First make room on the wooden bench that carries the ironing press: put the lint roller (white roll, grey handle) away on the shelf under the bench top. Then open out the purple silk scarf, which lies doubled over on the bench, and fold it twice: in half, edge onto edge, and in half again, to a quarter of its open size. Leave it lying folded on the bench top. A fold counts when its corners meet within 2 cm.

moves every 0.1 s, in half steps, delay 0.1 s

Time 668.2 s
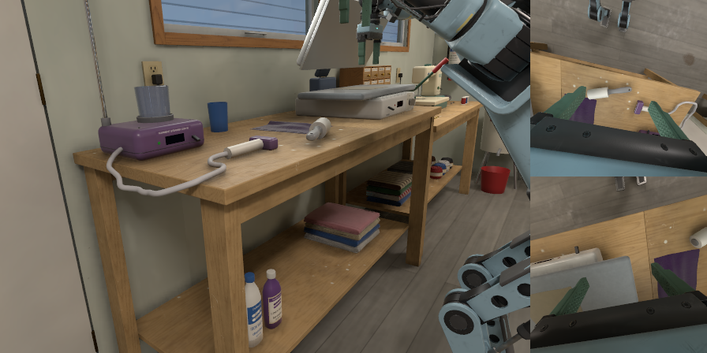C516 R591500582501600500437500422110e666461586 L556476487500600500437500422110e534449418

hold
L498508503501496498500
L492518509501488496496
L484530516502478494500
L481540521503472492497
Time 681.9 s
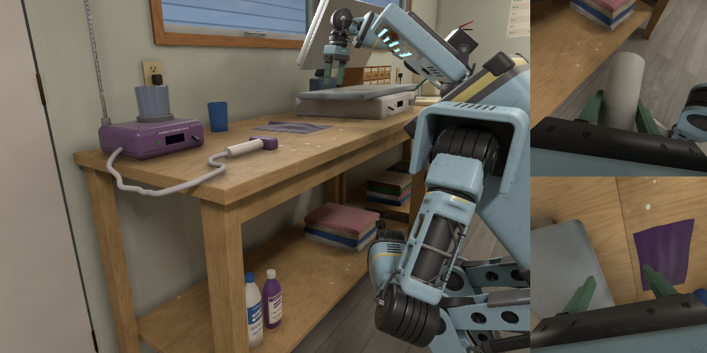C516 R557515584485599508437497422076e633495571 L587656507517571568597498477051e561617394

R441502484520500523486e493506500
R445510485521500522500e491514506
R447518486520500521491e489520509
R453520487517500518500e488522511
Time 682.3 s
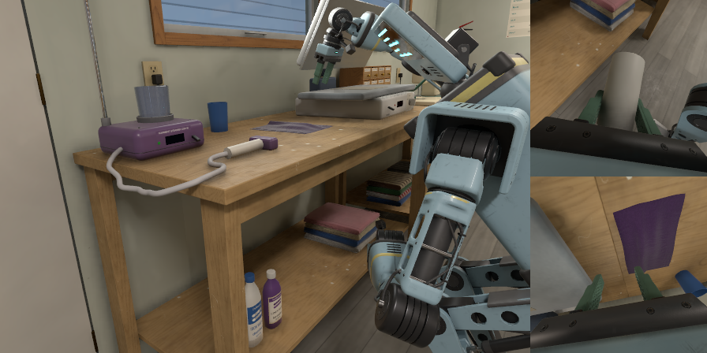C516 R545516581471593522437499422055e631497571 L587656507518571568597498477051e561617394

R463516490513500513500e489524509
R480508494507500507500
hold
R500502500
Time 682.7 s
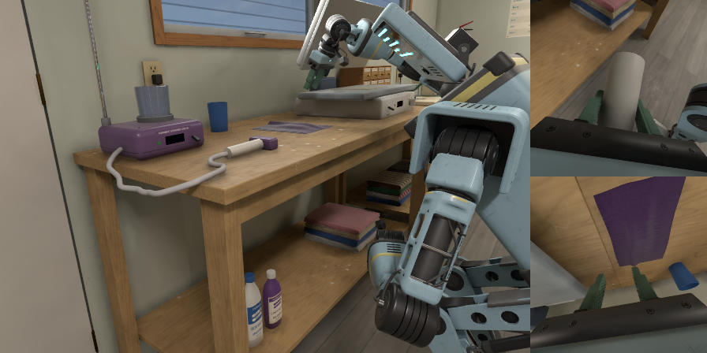C516 R538519578462587530437500422046e629501572 L587656507518571568597498477051e561617394

hold
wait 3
R501500503
hold
hold
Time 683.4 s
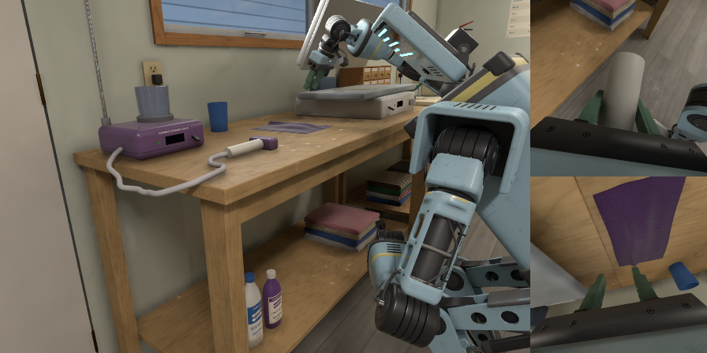C516 R538519579462587531437500422046e629501572 L587656507518571568597498477051e561617394

hold
R500508500e498514506 L500504500e518512495
R499524502e490540515 L502518501e550538490
R496542502e485560519 L503536499e567560490
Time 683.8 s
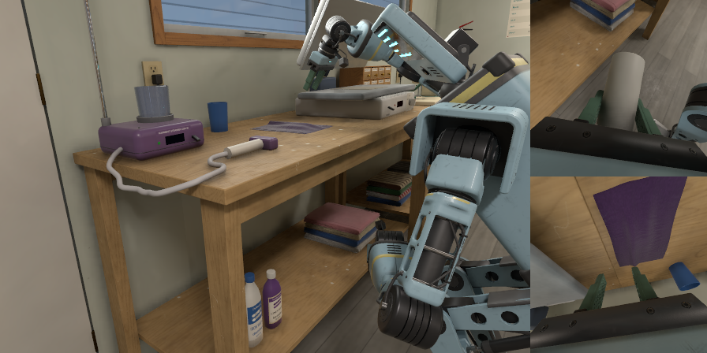C516 R538521579462587531437500422046e628505574 L588658507518571568597498477051e566620393

R496544502e483566518 L500542500e565566493
R501534498e487556515 L499534502e555558496
R505516496e492536509 L499518502502500501500e549540499
R504500498e495516504 L499504502e534518499
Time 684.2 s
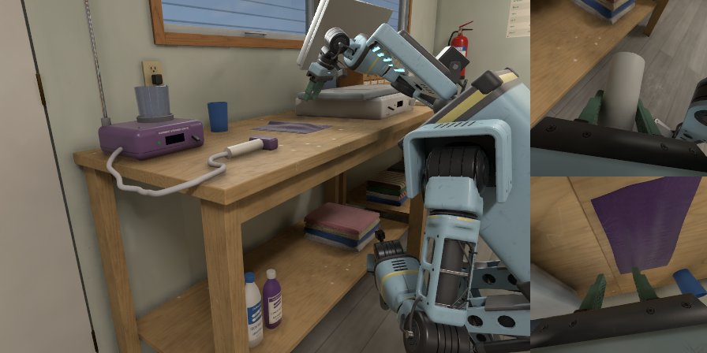C516 R537529579462587531437500422046e625515577 L587665507518571568597498477051e576630392

hold
R500500500
hold
hold
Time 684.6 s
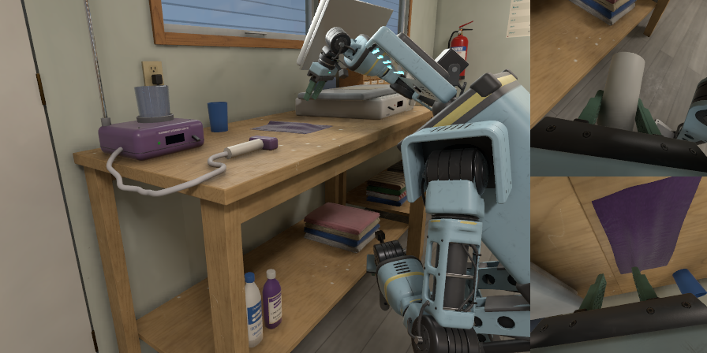C516 R538528579462587531437500422046e625517577 L587665507518571568597498477051e580632392

L478504504500508500500
L452508506500518500500
L427514508503526499500
L413516511503530499500
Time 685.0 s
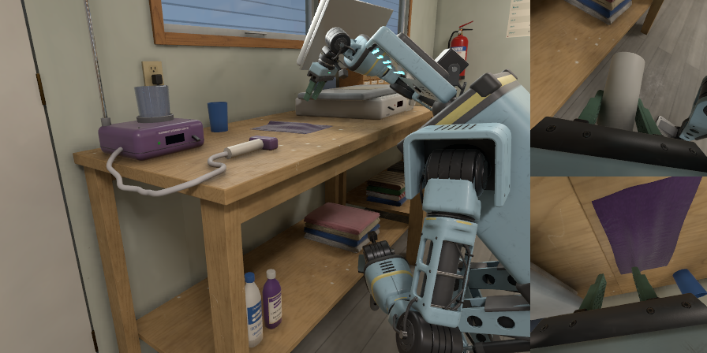C516 R538528579462587531437500422046e625517577 L579667508526570566594498465051e567630394

L402518516502532501500
L399518521500532500500
L402520530499526502500
L409522542495518504500
